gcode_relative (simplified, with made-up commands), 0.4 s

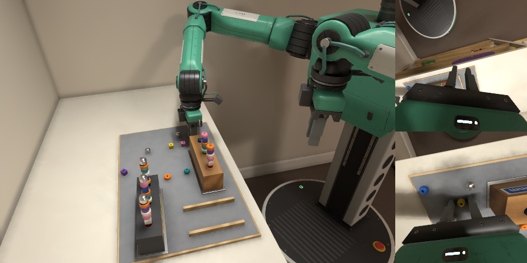R 519 -303 23, 1 0 -100, 31 95 0, 35. L 454 103 240, 1 -1 -100, 71 71 0, 20. Camera 906 372 587, -42 -70 -57, -84 54 -3

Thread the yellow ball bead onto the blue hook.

T1 G91 G1 X0.3 Y0.2 Z-0.5 A0.0 B0.0 C0.0 S14.8
